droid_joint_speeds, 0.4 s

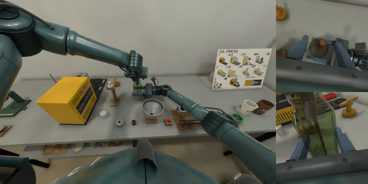R joints 54 14 -63 49 -41 52 -96, 586 53 61, 11 98 -17, 99 -12 0, 57. L joints 116 14 -122 96 -113 57 92, 581 35 178, 67 -1 -74, -3 -100 -1, 60. Torso joints 377. Base. Head 3 43. Camera 111 5 491, 73 4 -68, 6 -100 0

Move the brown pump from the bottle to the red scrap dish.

[0.00, 0.00, 0.00, 0.00, 0.00, 0.00, 0.00, 0.57, 0.00, 0.00, 0.00, 0.00, -0.01, 0.00, 0.01, 0.80, 0.000, 0.000, 0.000, 0.000, 0.00, 0.00]
